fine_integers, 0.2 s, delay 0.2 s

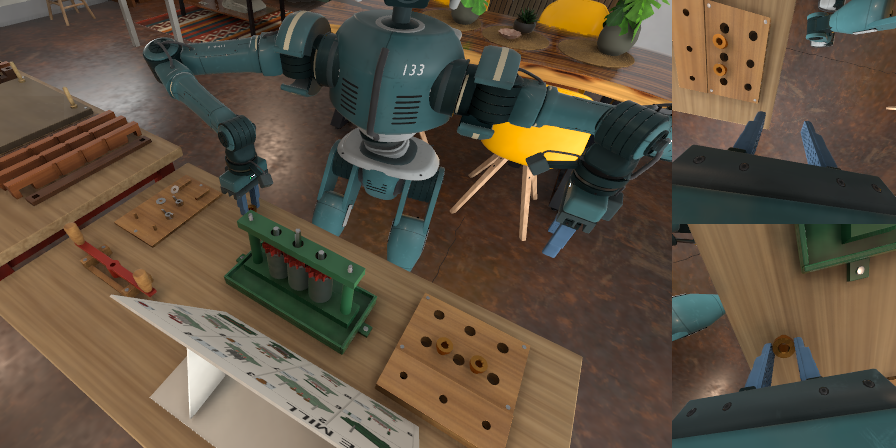R 306 -242 846, 0 1 -100, 99 -16 0, 29. L 310 387 1029, 1 0 -100, -99 16 -1, 51. Base. Camera 846 181 1475, -66 -24 -72, -38 92 5
30640,-24160,84639,-23878,-20359,-73,2889,30982,38678,102851,-20272,23907,-62,5079,0,0,0

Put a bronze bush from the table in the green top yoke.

31249,-20751,88679,-23188,-21147,-89,61,30988,38682,102845,-20272,23909,-63,5079,-8,-18,0
